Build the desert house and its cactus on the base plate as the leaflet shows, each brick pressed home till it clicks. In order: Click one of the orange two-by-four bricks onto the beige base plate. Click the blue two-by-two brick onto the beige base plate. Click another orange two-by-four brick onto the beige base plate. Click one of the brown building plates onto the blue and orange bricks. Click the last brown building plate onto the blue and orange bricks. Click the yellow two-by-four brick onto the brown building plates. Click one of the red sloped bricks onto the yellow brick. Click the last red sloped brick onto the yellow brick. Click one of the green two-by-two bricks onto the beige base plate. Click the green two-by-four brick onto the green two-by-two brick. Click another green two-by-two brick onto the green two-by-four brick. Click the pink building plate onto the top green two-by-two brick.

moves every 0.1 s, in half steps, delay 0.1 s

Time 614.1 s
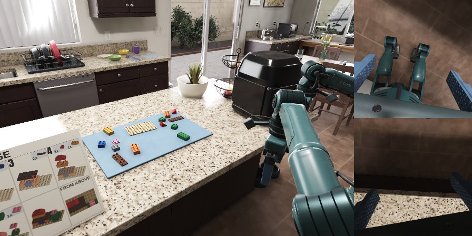C527 R623604440501600500441500419110e691575425 L575605374500600500559500581110e561566302

hold
R500496500 L500496500
R500488500e500488500 L500488500e500488500
R500476500e500476500 L500476500e500474500
R500466500e500464500 L500466500e500464500
R500458500e498460500 L500458500e500460500
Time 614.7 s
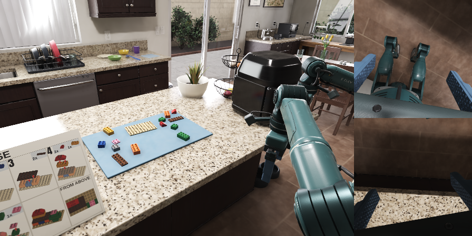C527 R623600440501600500441500419110e691572425 L575601374500600500559500581110e561563302

R500448500e496456498 L500448500e502458502
R500452500e498456498 L500452500e502458502
R500460500e500458500 L500460500e500458500
R500458500e500458500 L500458500e500458500
R500458500e500458500 L500456500e500458500
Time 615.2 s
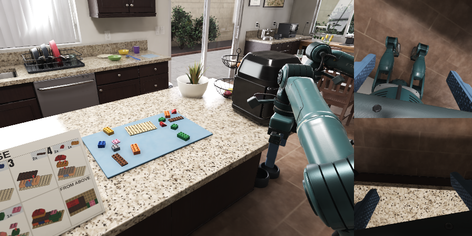C527 R623586440500600500441500419110e691558425 L575587374500600500559500581110e562549302

R500458500e500458500 L500458500e500458500
R500458500e500458500 L500460500e500458500
R500458500e500458500 L500460500e500458500
R500460500e500458500 L500458500e500460500
R500462500e500460500 L500460500e500460500
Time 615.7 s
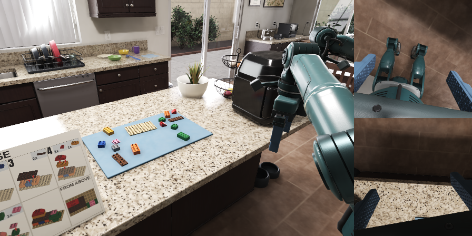C527 R623575440501600500441500419110e691549425 L575577374500600500559500581110e562540302

R500462500e500462500 L500462500e500460500
R500462500e500462500 L500462500e500460500
R500462500e500462500 L500462500e498462500
R500462500e500462500 L500462500e498462500
R500464500e502462500 L500464500e500460500
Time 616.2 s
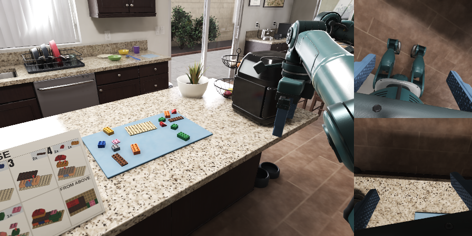C527 R623565440501600500441500419110e691538425 L575566374500600500559500581110e562529302

R500470500e504464502 L500470500e498460498
R500480500e504472504 L500480500e496470498
hold
hold
hold
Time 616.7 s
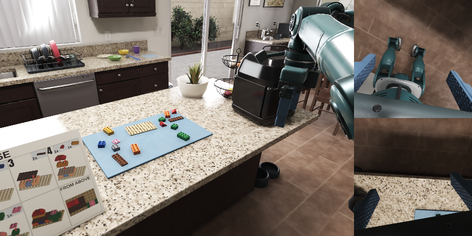C527 R623559440501600500441500419110e691530425 L575560374500600500559500581110e561521302

hold
hold
L472496494497496516500
L443494487494492530500
L435490485493490534500
L435486485495490536500
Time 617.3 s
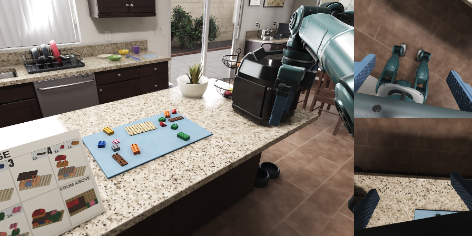C527 R623559440501600500441500419110e691530425 L569560373489599498556508583110e562520302

L437482483493490536500e525484494
L439478483493490536500e526484496
L441474481493490536500e522488496
L444470479493490536500e520490496
L445466481493492534500e522490498
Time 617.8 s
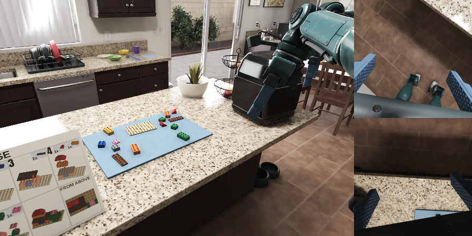C527 R623559440501600500441500419110e691530425 L552555369458590489541529586110e568516301

L453468482493492532500
L473478488496494520500
L490490495499498508500
hold
hold
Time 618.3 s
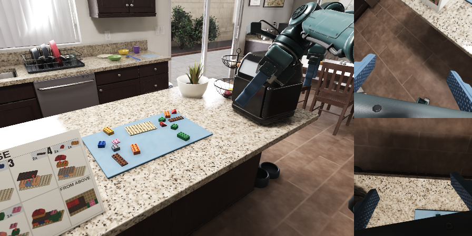C527 R623559440501600500441500419110e691530425 L542548365440578483528540587110e572515300

hold
B502499502
B508497509
B517493519
B526490529
B534487539
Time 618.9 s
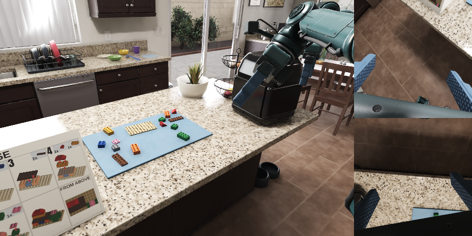C527 R618559442500600500444500417110e686530430 L539548365440578481525540588110e571515301

B542485547
B548483554
L496502502 B553481560
B558480565
B561479568
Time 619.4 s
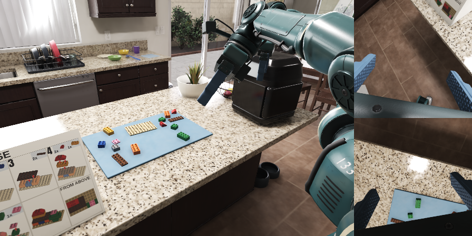C527 R575559457500600500463500407110e639530462 L514548365446578469506540591110e557515309

B563478571
B564478572
B563479571
B561480568
B557480564
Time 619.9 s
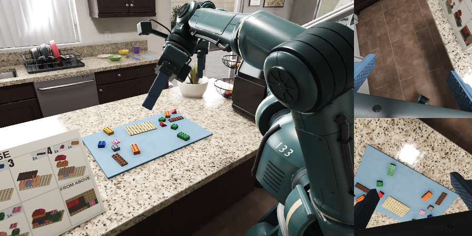C527 R523559462501600500486500401110e590530481 L486548358455578457483540590110e544515314

B553481559
B547483553
B541485546
B533488538
B525491529
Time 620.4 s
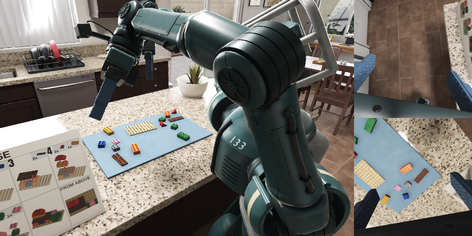C527 R476559456501600500508500400110e538530489 L464548346466578448464540584110e529515316

B516494519
B508496509
R504498500
hold
hold
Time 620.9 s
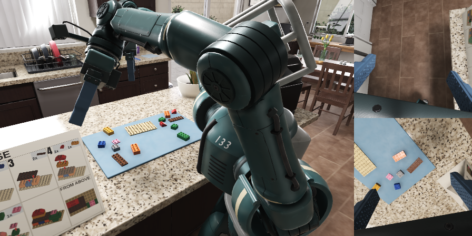C527 R464559452500600500515500401110e523530489 L458548342469578446459540582110e525515316

hold
hold
hold
hold
hold
R500500502
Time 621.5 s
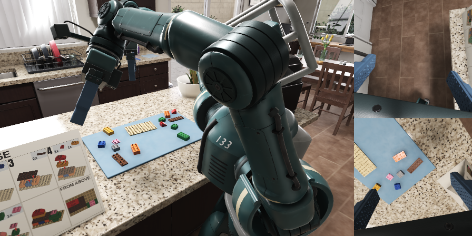C527 R464559452500600500515500401110e523530489 L458548342469578446459540582110e525515316

R499500506500504500500
R501502516500508502500
R502504526500514502500
R503506534500520504500e521506514
R504508543500524504500e529508514
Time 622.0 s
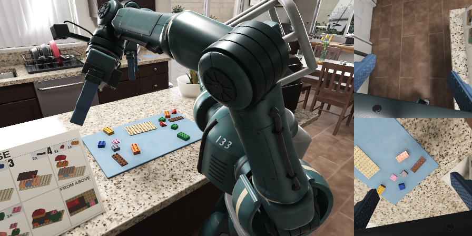C527 R464560456499600500506500400110e525531491 L458548342469578446459540582110e525515316

R506510551498526504500e528514520
R507514559498530504500e530520525
R509522565496536504500e534524527
R510528567496538502500e536530529
R512534567494538501500e534534529
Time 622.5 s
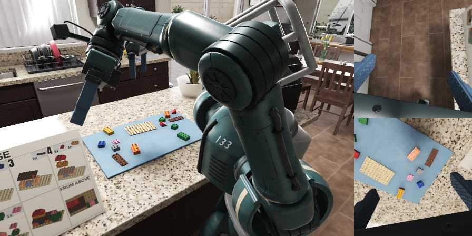C527 R467565473495600498474497404110e535538498 L458548342469578446459540582110e525515316

R515540565494540501500e534540531
R515548563492542499500e532544531
R513556559490540497500e528548528
R510564551490538497500
R508570543490538495500
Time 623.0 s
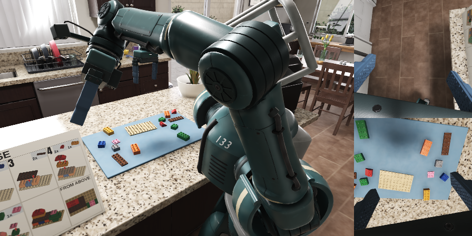C527 R470580490493599491440489421110e543551507 L458548342469578446459540582110e525515316

R505576533491536493500e510558525
R500578520491532491500e500564524
R495580508493528491500e492562519
R490580497493526491500e489558515
R487576487495522492500e481556512
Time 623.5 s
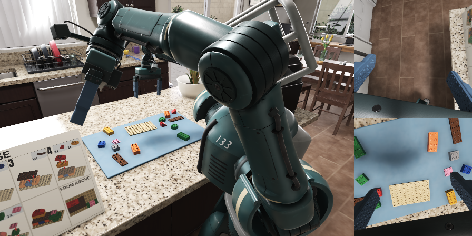C527 R470601494497599484418488444110e543568513 L458548342469578446459540582110e525515316

R482570476497518492500e473554510
R478566470499516492500e465544505
R477560466501512492500e464538503
R477552462502508494500e464536503
R477546458504506496500e462528501
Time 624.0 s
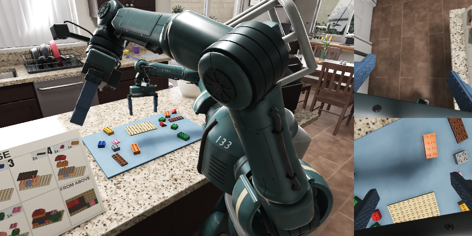C527 R465617487501599483411493455110e537578514 L458548342469578446459540582110e525515316

R477540458506504499500e462520499
R479532460506502499500
R479526464508502499500
R481522468510502499500
R484518473510502501500e468504493
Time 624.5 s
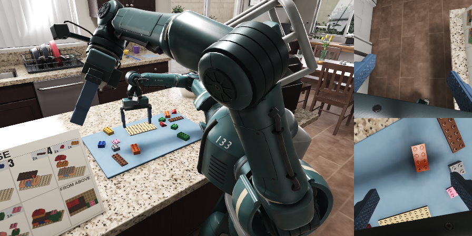C527 R458627475503600491409499458110e524584512 L458548342469578446459540582110e525515316

R486514475508502503500e476494494 Le500496498
R488510479508502503500e478494494
R487506483508502503500e480494494 Le500504500
R491506485506500501500e484494495
R495504490504500502500e488498495
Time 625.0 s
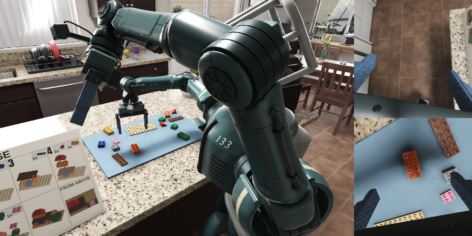C527 R455630470501600498409500459110e519583511 L458548341469578446459540582110e525514316

R497504494e494498496
R498500498502500500500
R500500500
hold
hold
R502504500
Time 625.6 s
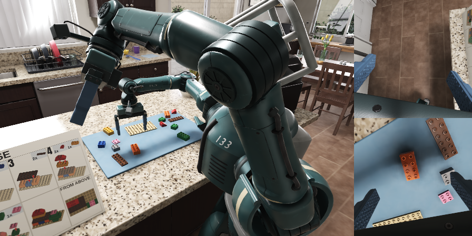C527 R454630469500600500409500459110e517583510 L458548342469578446459540582110e525514316

R506514499
R508534499
R506552501500500500460
R504556502500498500460
R502552502500498500460
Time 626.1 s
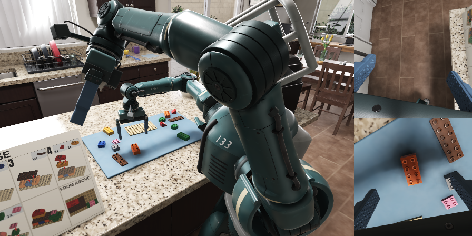C527 R456639469500600500409500459106e518584511 L458548342469578446459540582110e525514316

R500538500500500502460
R500524500500500502460
R500512500500500500464
R500506500
hold
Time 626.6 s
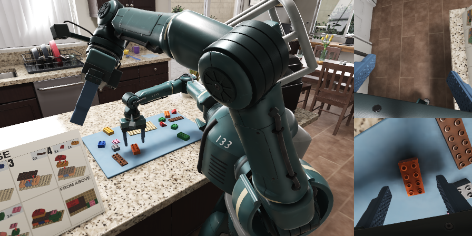C527 R456647469500600500409500458065e518585511 L458548342469578446459540582110e525514316

hold
hold
R502508498
R502518498
R502526500
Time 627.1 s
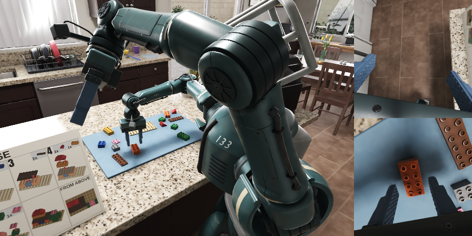C527 R456647468500600500409500458047e518585511 L458548342469578446459540582110e525514316

R500530500
R500526500
R500518500
R500510500
R500506502
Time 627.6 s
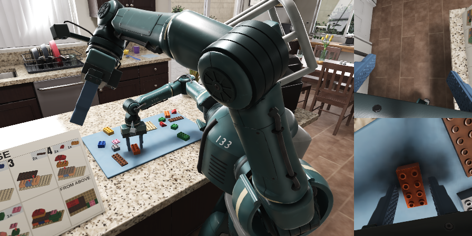C527 R456654468500600500409500458047e517586511 L458548342469578446459540582110e525514316

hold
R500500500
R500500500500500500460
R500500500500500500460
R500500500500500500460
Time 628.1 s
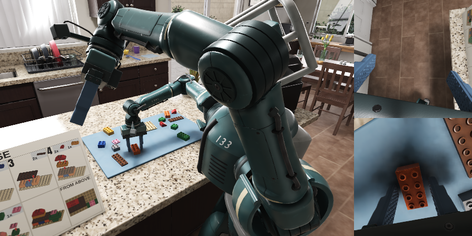C527 R456655468500600500409500458039e517586511 L458548342469578446459540582110e525514316

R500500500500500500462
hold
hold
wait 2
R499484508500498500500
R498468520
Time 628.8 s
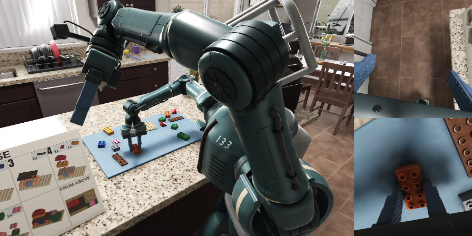C527 R456655469500600500409500458030e518586511 L458548342469578446459540582110e525514316

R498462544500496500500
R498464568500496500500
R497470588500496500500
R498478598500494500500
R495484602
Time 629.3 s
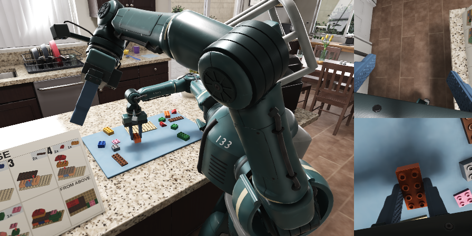C527 R456646483500600500411500455031e525585513 L458548342469578446459540582110e525514316

R495490602502496500500
R495498602502494500500
R496504598500494500500
R497510584
R496516566502496502500
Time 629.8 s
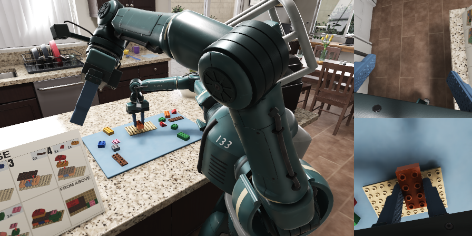C527 R454644511500600499413500450030e530584514 L458548342469578446459540582110e525514316

R498522542
R498520522
R499514508
R500506502
hold
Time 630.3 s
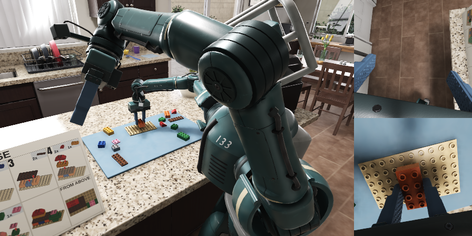C527 R454649522500600500414500449030e529585514 L458548342469578446459540582110e525514316

hold
hold
R505496492500498498500
R511494485
R511504483
R507516489
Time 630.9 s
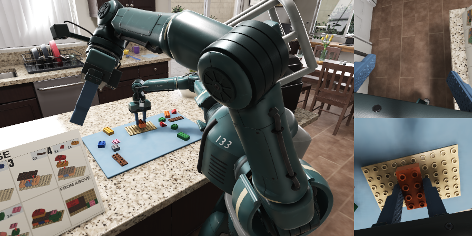C527 R456649519500600500415500448030e530584514 L458548342469578446459540582110e525514316

R502516494
hold
hold
hold
R495492508500500498500
R491486513
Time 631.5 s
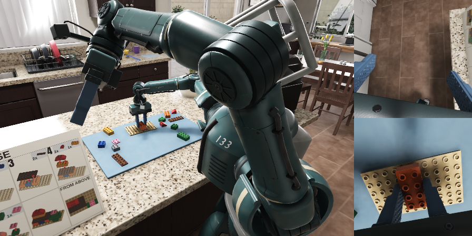C527 R456651519501600500415501448030e530584514 L458548342469578446459540582110e525514316

R491496513
R493508513
R495510508
R498506502
hold
